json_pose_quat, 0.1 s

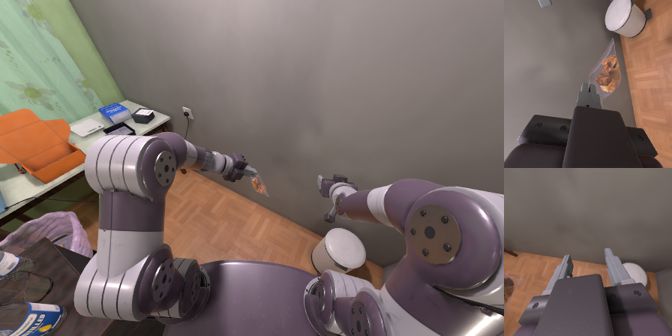R 417 -241 1016, 81 -13 -57, -13 -99 4, 62. L 444 49 1003, 37 -69 -62, -33 53 -78, 2. Base. Head 5 48. Camera 7 20 1509, 67 5 -74, 9 -100 1
{"right": {"position": [0.417, -0.241, 1.016], "rotation": [0.047, 0.885, -0.050, 0.461], "gripper": 0.062}, "left": {"position": [0.444, 0.049, 1.003], "rotation": [0.097, -0.234, 0.869, -0.424], "gripper": 0.002}, "base": [0.000, 0.000, 0.000], "head": [0.087, 0.838]}

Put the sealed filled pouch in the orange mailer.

{"right": {"position": [0.418, -0.242, 1.016]}, "left": {"gripper": 0.004}, "base": [0.002, 0.000, 0.005], "head": [0.086, 0.837]}
